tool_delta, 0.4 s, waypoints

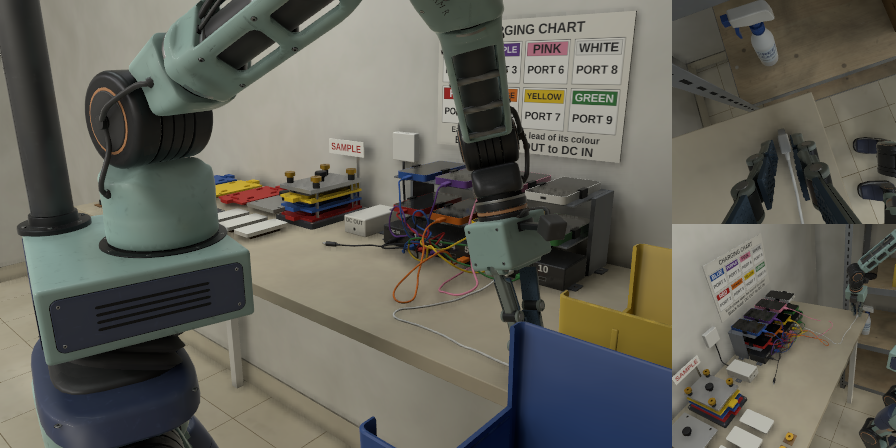R 242 383 674, 19 96 -22, -76 0 -65, 19. Base. Camera 417, -1 28 96, 100 3 0

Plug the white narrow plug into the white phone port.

R497500511500500500481 B500500500
